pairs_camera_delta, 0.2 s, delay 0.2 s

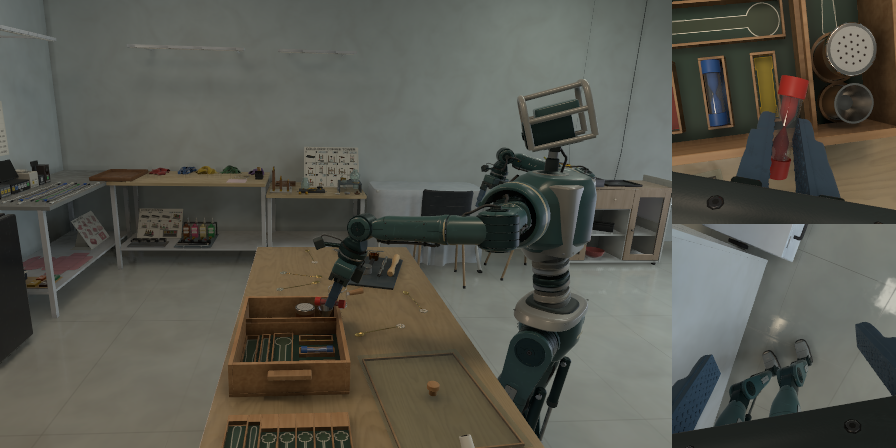R 618 -78 1980, -25 92 30, 77 1 64, 110. L -11 190 1206, -36 88 32, 25 -24 94, 17. Base. Camera 1577, 2 -97 -25

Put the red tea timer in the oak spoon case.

R: position x=+0 y=+0 z=+0 | L: position x=-14 y=+25 z=-99 rotation rx=+0.3 ry=-13.7 rz=-3.3 grip=-6
